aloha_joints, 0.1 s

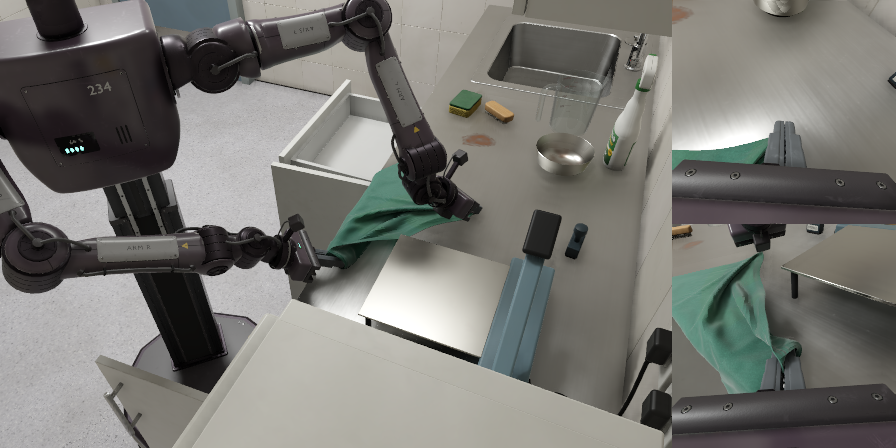R joints 59 -16 -114 72 -4 -13 -111, 281 389 935, 3 87 -50, 100 -3 0, 2. L joints 9 97 -57 90 -49 -43 13, 242 741 933, -10 75 -65, 98 18 6, 0. Torso joints 833. Camera 1027 155 1788, -69 22 -69, 34 94 -4
[0.159, 1.689, -0.995, 1.574, -0.850, -0.746, 0.229, 0.00, 1.032, -0.278, -1.981, 1.259, -0.076, -0.218, -1.930, 0.02, 0.833]

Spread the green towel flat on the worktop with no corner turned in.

[0.158, 1.689, -0.996, 1.575, -0.849, -0.747, 0.229, 0.00, 1.033, -0.278, -1.982, 1.260, -0.075, -0.220, -1.931, 0.00, 0.833]
